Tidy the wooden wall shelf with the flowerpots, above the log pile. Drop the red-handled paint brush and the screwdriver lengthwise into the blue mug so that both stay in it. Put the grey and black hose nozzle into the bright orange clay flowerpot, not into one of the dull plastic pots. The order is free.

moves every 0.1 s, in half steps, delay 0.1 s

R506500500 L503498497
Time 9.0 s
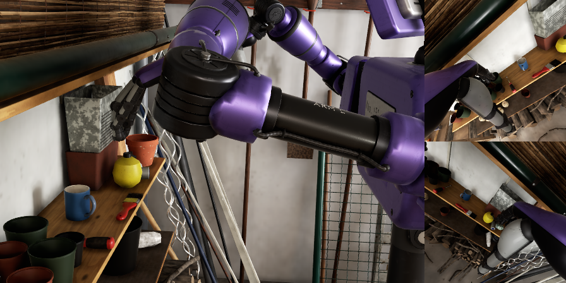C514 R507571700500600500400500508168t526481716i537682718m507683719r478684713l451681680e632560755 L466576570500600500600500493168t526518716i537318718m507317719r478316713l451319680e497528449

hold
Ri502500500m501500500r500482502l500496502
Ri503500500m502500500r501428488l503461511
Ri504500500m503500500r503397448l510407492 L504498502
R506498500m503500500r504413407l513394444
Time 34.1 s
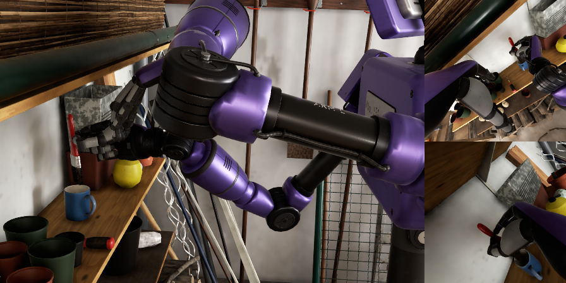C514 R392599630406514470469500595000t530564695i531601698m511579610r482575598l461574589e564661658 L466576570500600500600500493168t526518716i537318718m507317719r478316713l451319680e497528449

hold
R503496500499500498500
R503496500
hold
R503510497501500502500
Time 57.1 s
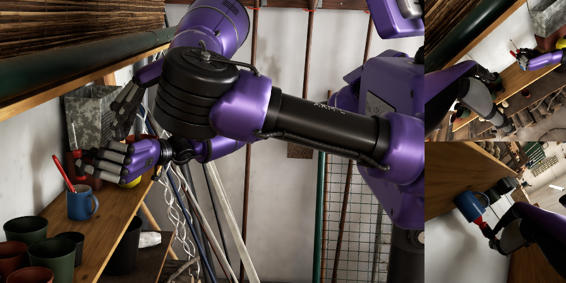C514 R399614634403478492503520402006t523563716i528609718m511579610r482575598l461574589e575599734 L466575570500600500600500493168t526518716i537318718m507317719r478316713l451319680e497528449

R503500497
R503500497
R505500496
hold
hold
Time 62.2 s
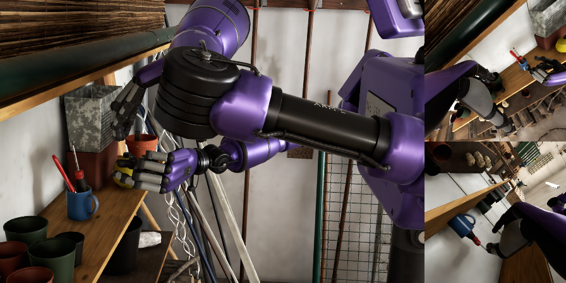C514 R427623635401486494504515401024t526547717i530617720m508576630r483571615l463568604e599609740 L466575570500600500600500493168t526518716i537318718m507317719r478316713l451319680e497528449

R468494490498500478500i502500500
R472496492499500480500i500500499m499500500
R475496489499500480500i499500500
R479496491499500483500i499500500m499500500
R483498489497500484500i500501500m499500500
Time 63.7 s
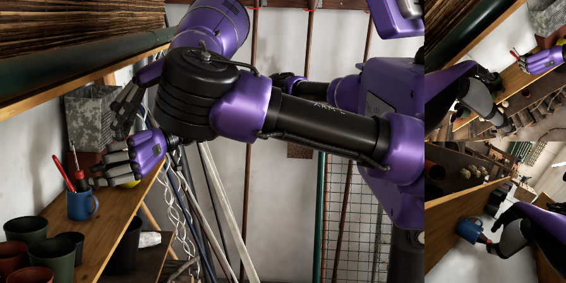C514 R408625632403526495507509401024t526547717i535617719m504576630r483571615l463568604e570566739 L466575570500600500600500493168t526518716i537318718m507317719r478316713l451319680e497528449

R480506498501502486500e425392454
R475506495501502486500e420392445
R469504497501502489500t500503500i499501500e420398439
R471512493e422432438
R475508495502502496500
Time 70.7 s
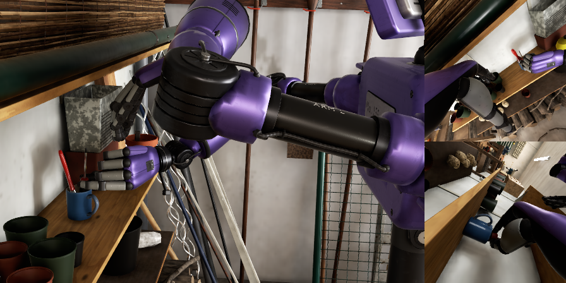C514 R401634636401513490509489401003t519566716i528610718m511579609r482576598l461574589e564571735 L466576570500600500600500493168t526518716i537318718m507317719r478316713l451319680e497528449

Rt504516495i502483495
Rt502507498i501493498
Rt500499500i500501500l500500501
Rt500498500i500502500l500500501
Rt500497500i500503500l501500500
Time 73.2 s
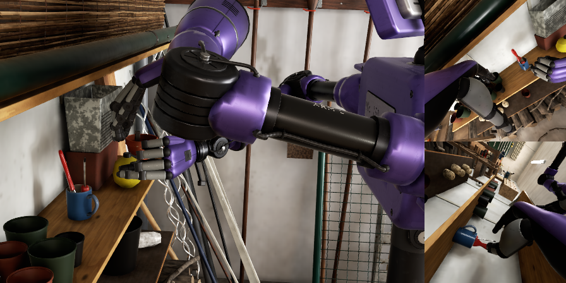C514 R432625639401513490508489401022t526548718i528616719m510576630r483571615l463568604e592569749 L466576570500600500600500493168t526518716i537318718m507317719r478316713l451319680e497528449

Rm499500500
R506498498i500499500
Ri501500500
Ri501500500m499500500
Rm498500500
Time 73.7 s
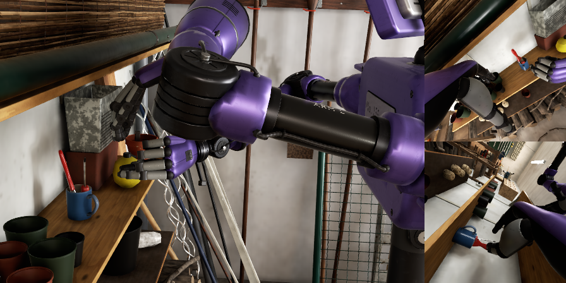C514 R432625639401513490508489401022t526548718i529616719m509576630r483571615l463568604e592569749 L466576570500600500600500493168t526518716i537318718m507317719r478316713l451319680e497528449

Ri501500500
hold
Ri501500500
Ri501500500m499500500
hold
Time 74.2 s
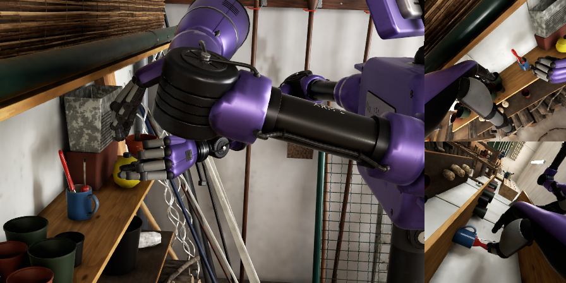C514 R432625639401513490508489401022t526548718i531616719m508576630r483571615l463568604e592569749 L466576570500600500600500493168t526518716i537318718m507317719r478316713l451319680e497528449

Ri501501500
Rm499500500
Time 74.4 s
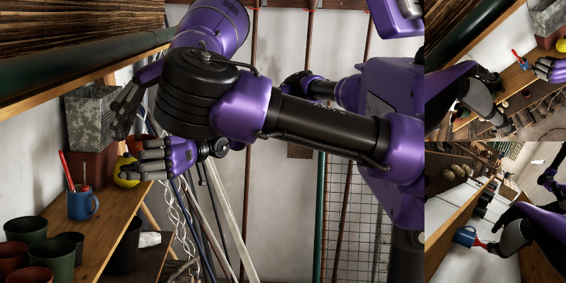C514 R432625639401513490508489401022t526548718i532616719m507576630r483571615l463568604e592569749 L466576570500600500600500493168t526518716i537318718m507317719r478316713l451319680e497528449

hold
hold
Rm499500500
Ri501500500
hold
Rm499500500
hold
Rm499500500
hold
Rm499500500
Rm499500500
Ri501500500
Rm499500500
Rm498500500
done
